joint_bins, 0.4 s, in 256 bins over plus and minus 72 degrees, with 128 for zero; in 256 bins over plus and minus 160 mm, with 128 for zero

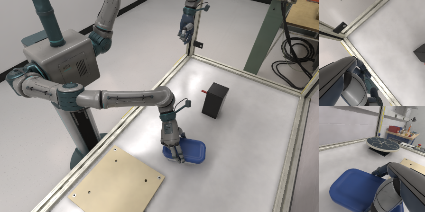R joints 101 -6 72 43 39 93 -81, 742 27 998, 42 21 -88, 46 -89 0, 93, tips 15 -5 123, 24 103 119, 6 102 123, -8 29 69, -16 30 60. L joints 169 22 -31 77 39 -109 97, 451 430 1175, 12 -81 -57, 6 -57 82, 10, tips 18 -27 104, 18 -68 105, 6 -36 86, -9 -31 79, -18 -32 70. Torso joints 784. Camera 913 -362 1715, -40 53 -75, 78 62 2

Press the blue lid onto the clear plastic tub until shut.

129 128 128 127 129 129 127 214 128 128 128 128 128 128 128 128 128 128 128 125 128 129 126 128 128 128 128 128 128 128 29 128 128 128 128 128 128 128 128 128 128 128 128 128 128 128 128
